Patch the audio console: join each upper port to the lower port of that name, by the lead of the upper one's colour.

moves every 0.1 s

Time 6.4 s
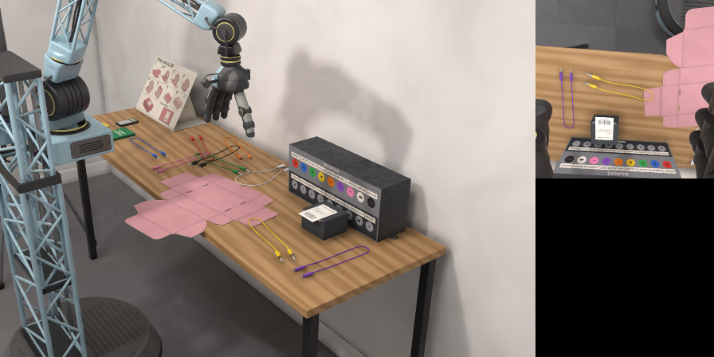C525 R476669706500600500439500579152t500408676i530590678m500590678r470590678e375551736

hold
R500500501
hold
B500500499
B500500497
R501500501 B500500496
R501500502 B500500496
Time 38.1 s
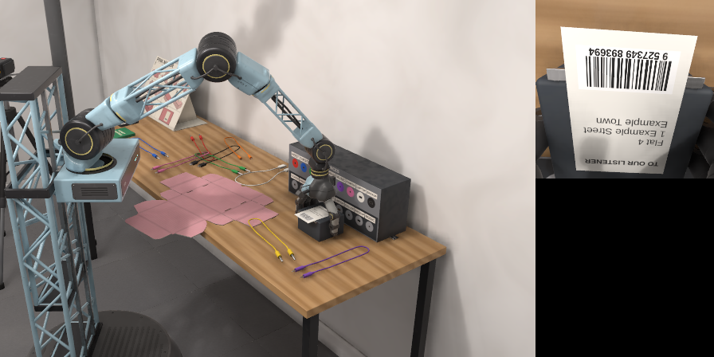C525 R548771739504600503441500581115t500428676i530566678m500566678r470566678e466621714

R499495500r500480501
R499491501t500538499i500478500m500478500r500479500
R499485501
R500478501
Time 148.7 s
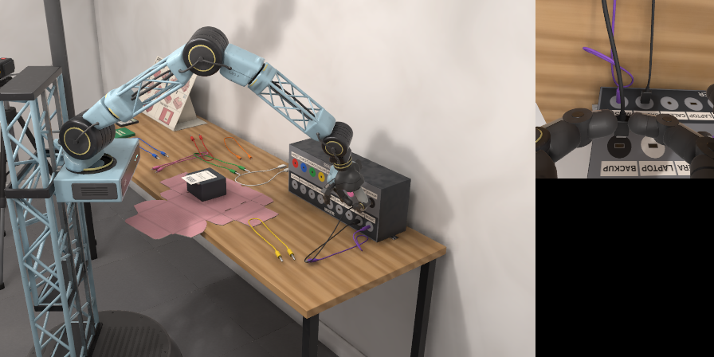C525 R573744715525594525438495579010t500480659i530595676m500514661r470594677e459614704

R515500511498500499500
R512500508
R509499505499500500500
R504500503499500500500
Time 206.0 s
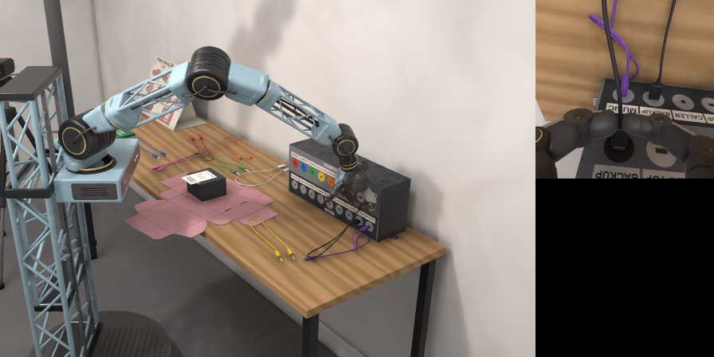C525 R580750720528594519436503577003t500481658i530624658m500507660r470621660e462626688

R508500509t500506500
R508499511t500506499
R508499512t500506499m500499499
R507498513t500506499
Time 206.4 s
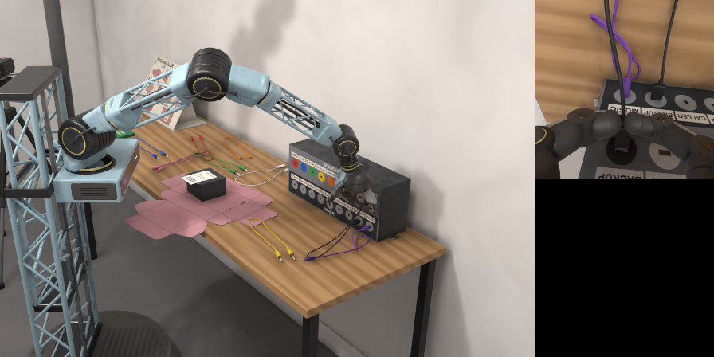C525 R580750720528594519437503577002t500484659i530623658m500509661r470623659e463627689

hold
Rt500506499m500499499
hold
hold
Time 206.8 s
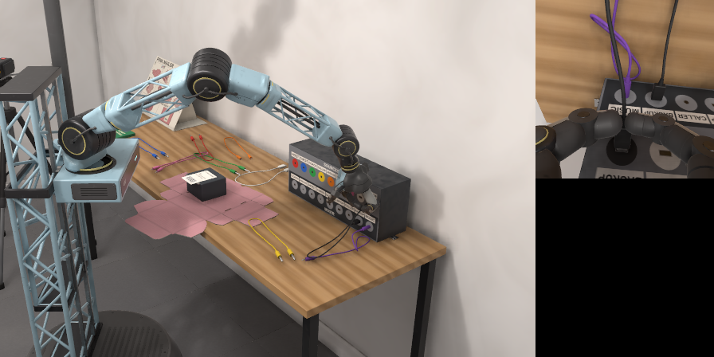C525 R581750720528594519437503577002t500485659i530623658m500510661r470623659e463627689

R506497513
R505498512t500506499
R503498511
R502499509t500504497i500500499m500494497r500501499
R503500510i500499501r500499500
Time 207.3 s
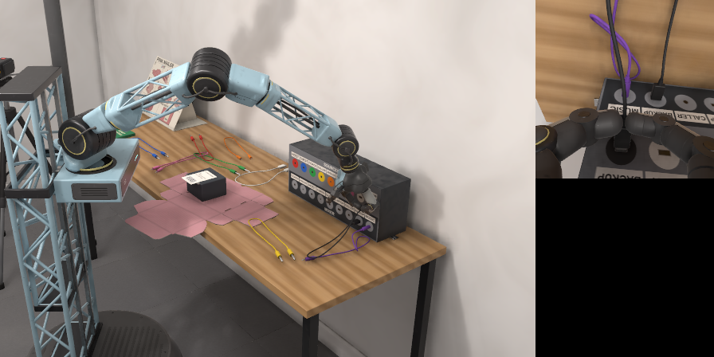C525 R580750720529594519437503577001t500486659i530623659m500510661r470623659e462627688

R505501511i500499501r500499501
R506500512
R507499512r500502499
R507498513i500499500
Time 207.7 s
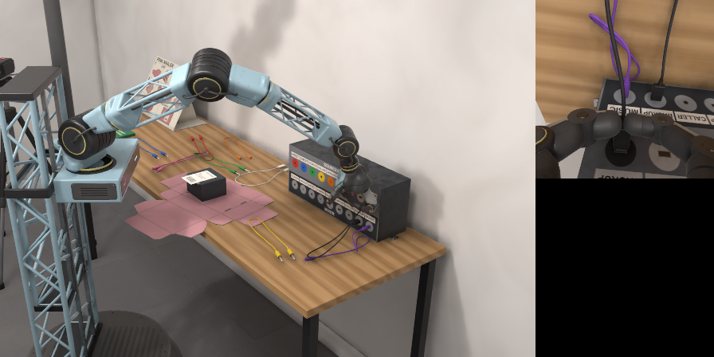C525 R581751720529594519437503577001t500485658i530621660m500509660r470621661e463627688

R507497513
Rr500498501
R507497512i500498502r500497502
hold
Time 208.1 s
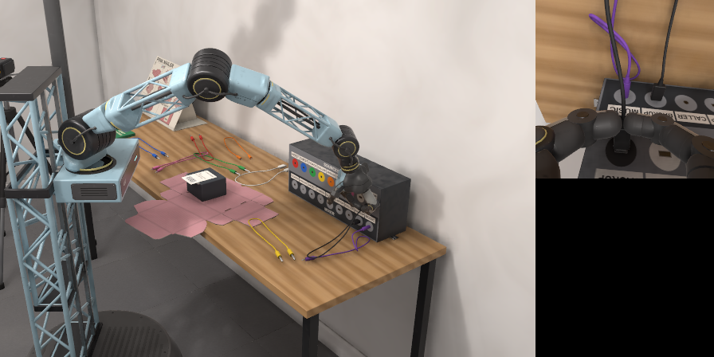C525 R581751720528594519437503577001t500485658i530620661m500509660r470619661e463627688

hold
R505497510
R502497509
R500497507t500502499i500502499m500499499r500501499
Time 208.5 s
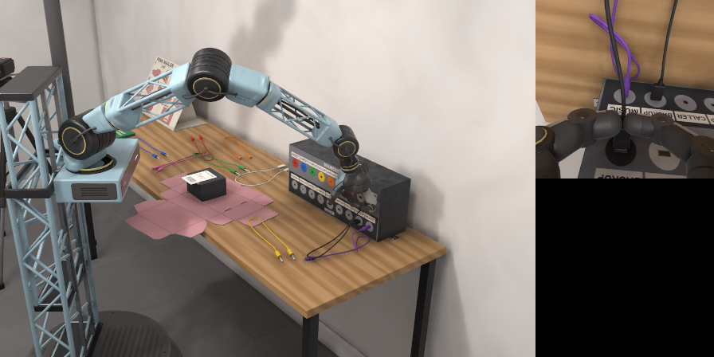C525 R580751720529594520437503577001t500485658i530618663m500509660r470618662e463627688

R498497505t500497499i500505496m500506500r500505497
R498498504t500493500i500506495m500511500r500507495
Rt500493500i500505496m500512501
R501499502t500494500m500508501
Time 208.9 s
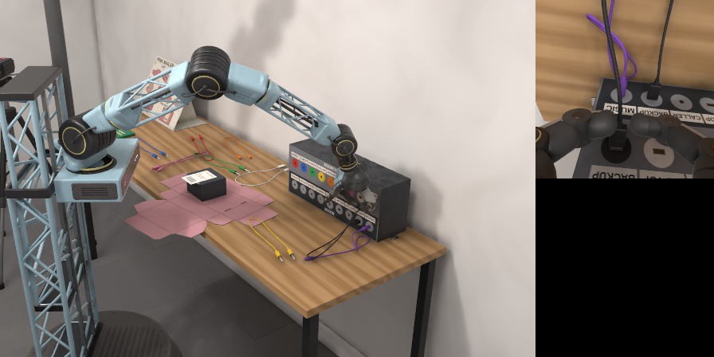C525 R579750721529594520436503577012t500480658i530622659m500515659r470624658e462626688

hold
R501499501t500497500m500501500r500501499
R500498500
R499497500r500502498
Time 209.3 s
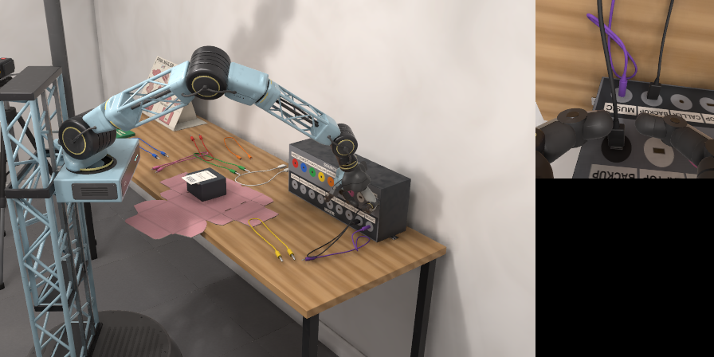C525 R579749721529594520436504577021t500476657i530625657m500521660r470623659e462625688

R498496499t500499501
Rt500501501
R499499501
Rt500502500
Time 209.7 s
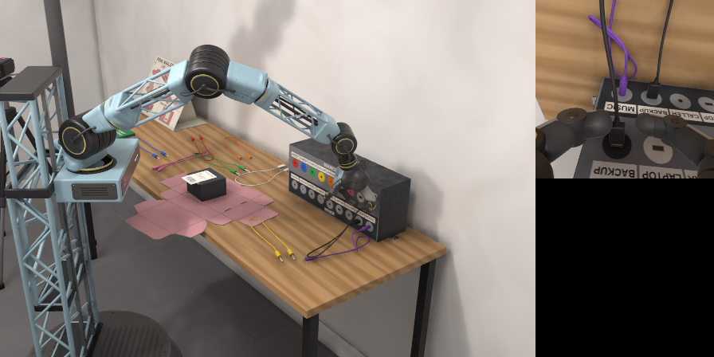C525 R579748721529594520436504577021t500476658i530625657m500521660r470623659e461625688

hold
R500500499
R501502498
R501504498500501500500t500502500m500498500r500502498
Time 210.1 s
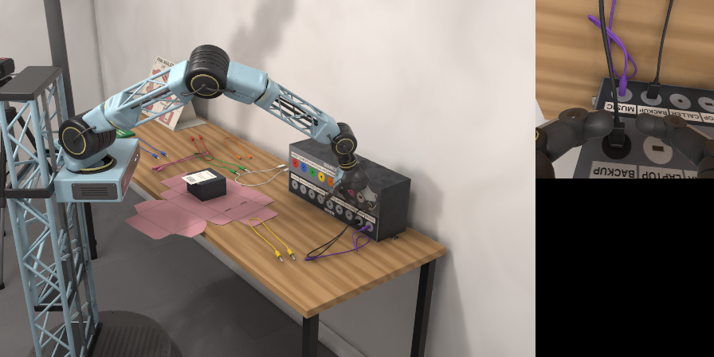C525 R579749721529594520436504577020t500477658i530625657m500521660r470623659e461625688

R501505498t500505500m500495500
R501504498500501500500
Rt500504500m500495500
Rt500504500m500495500
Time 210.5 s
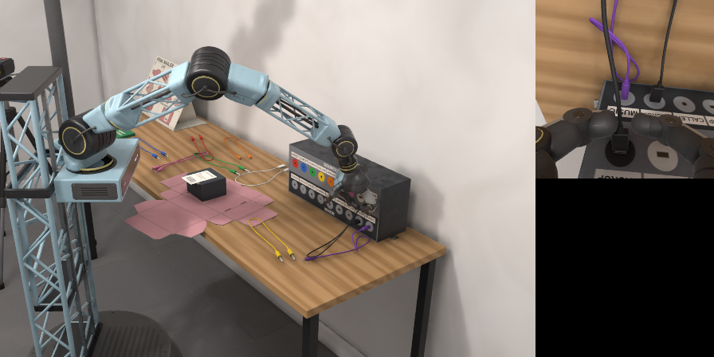C525 R579750720529594519437503577012t500481658i530625657m500516660r470622659e462626688

R500500500m500495500
Rt500504500m500495500
Rt500500499m500495500
R500499501m500495500
